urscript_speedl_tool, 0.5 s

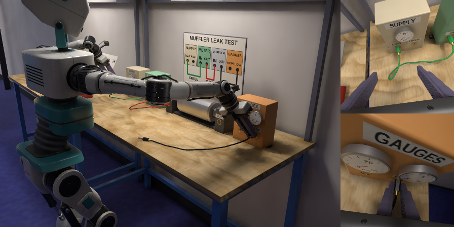R 350 522 1207, 57 81 10, 60 -34 -72, 16. L -370 419 1884, 35 84 41, 65 10 -76, 100. Base. Camera 585, 0 33 94, 100 0 0

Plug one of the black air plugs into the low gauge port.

speedl(in_tool([0.001, 0.001, 0.002, -0.01, 0.00, 0.00]), a=5) # right
rq_move(184) # right
speedl(in_tool([0.000, 0.000, 0.000, 0.00, 0.00, 0.00]), a=5) # left
rq_move(55) # left
set_base([-0.001, 0.000, -0.002])
